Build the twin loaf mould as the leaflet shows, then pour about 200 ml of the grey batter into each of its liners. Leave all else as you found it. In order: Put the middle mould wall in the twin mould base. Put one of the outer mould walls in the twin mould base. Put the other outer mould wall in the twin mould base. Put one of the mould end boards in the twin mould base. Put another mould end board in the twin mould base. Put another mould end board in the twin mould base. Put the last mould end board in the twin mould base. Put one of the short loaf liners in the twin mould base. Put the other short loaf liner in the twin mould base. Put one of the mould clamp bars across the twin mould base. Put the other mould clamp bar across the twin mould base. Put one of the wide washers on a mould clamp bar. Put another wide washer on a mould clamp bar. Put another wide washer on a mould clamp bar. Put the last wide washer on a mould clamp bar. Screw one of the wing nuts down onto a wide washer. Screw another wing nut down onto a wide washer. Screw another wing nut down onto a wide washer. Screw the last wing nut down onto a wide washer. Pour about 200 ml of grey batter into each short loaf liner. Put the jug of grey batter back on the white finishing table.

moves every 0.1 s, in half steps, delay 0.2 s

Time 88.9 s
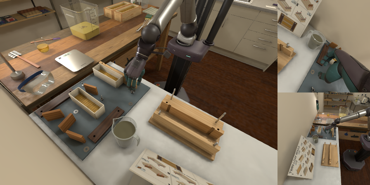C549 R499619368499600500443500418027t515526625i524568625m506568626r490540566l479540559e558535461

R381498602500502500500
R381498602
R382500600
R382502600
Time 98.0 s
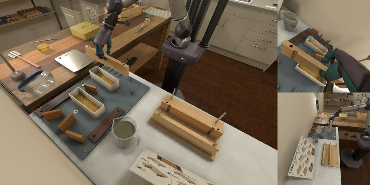C549 R457608402500600500442500418013t515532624i524560625m507560625r490542556l478542551e536529478

B558480500
B553482501
B546485500
B536488500
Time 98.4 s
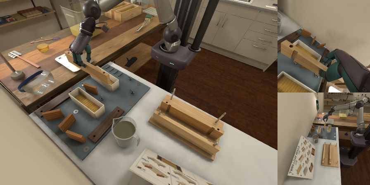C549 R435608386500600500442500418013t515532624i524560625m507560625r490542556l478542551e514529463

B524492500
B512496500
hold
hold
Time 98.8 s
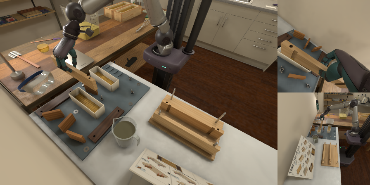C549 R425608380500600500442500418013t515532624i524560625m507560625r490542556l478542551e506528457

hold
hold
Rm499491496r500501499
hold
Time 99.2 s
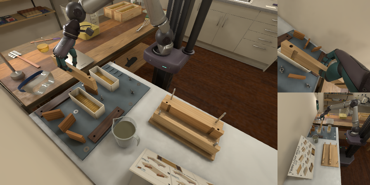C549 R426608380500600500442500418013t515532624i524560625m507560625r490542556l478542551e505529457

hold
R534496506500494500500
R570498510500488500500
R609496513500482500500
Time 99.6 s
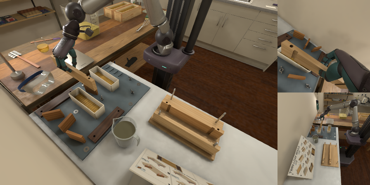C549 R426608380500600500442500418013t515532624i524560625m506560625r490543556l478542551e505529456

R634496517500476500500
R649498517500474500500
R655498517500470500500
R659500514500466500500
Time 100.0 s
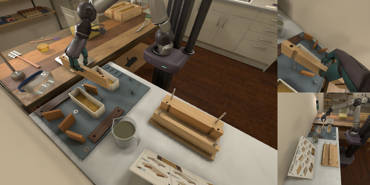C549 R444608382500600500452499412013t515532624i524560625m506560625r490543556l478542551e516523462

R658498512500462500500
R656500506501454498500
R653500501501446498500
R651500496501440498500
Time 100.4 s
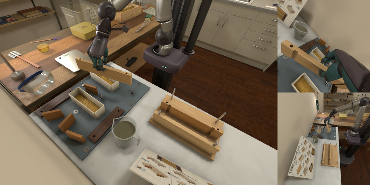C549 R466608383499600499467499406013t515532624i524560625m506560625r490543556l478542551e529519464

R648498493498436499500
R645498491498436499500
R639496489499434497500
R629496487499434497500
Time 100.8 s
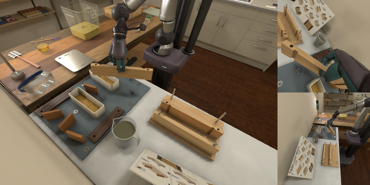C549 R492608382499600500502500400013t515532624i524560625m506560625r490543556l478542551e547517462

R617496484499434497500
R606496484499436497500
R599496481499436497500
R593498480499436497500
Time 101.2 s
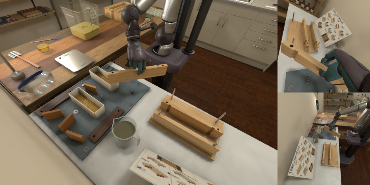C549 R509608380500600499533499405013t515532624i524560625m506560625r490543556l478542551e552517461

R591498479499436497500
R589498479498436499500e418504509
R589498479498436499500e406508506
R587496478498436499500e398514496
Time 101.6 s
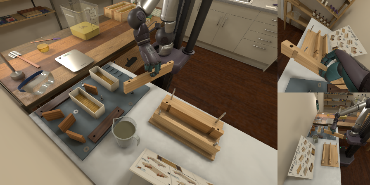C549 R526608376501600499566499425013t515532624i524560625m506560625r490543556l478542551e544517462

R587496478498436499500
R584496476498436499500
R581498477501436498500
R575498475501436498500
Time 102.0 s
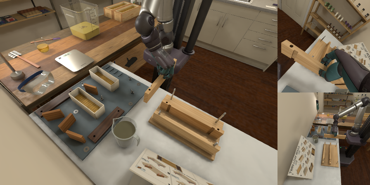C549 R540608372501600499588498452013t515532624i524560625m506560625r490543556l478542551e528519461

R571498475501436498500
R568498472498436499500
R567498474498436499500
R565498473498436499500
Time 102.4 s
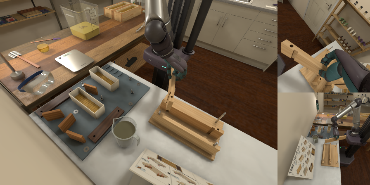C549 R551608368502600500599498485013t515532624i524560625m506560625r490543556l478542551e515524450

R564498472501436498500
R564498472501436498500
R564498472500436500500
R563498474500436500500t501515496
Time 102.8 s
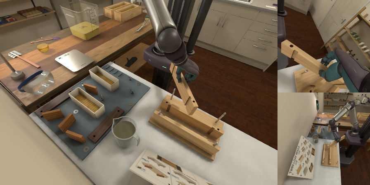C549 R560608364503600500599497516013t515532624i524560625m506560625r490543556l478542551e509529438

R563498474500436500500
R563498474500438500500
R564498472500438500500
R565500473500438500500
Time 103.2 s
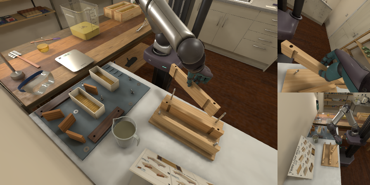C549 R571608359502600502585497552013t515532625i524560625m506560625r490543556l478542551e510539417

R563504474501438498500
R549520481501450498500
R535536489500464500500
R519534495498480499500
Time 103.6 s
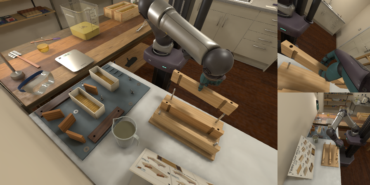C549 R580609355502600503566496575013t515532625i524560625m506560625r490543556l478542551e515546406

hold
hold
hold
hold
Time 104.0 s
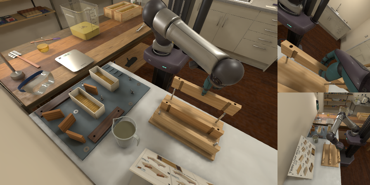C549 R583614353502600503557497582013t515532625i524560625m506560625r490543556l478542551e520551398

hold
hold
R498498504
R498498506
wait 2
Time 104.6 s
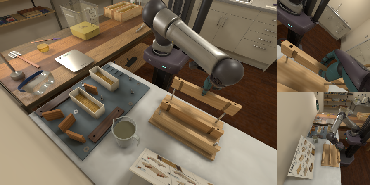C549 R583614353502600502557497582013t515532625i524560625m506560625r490543556l478542551e520551398

R498496504
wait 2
R498498504498498504500
R498502504495498507500
R498504504
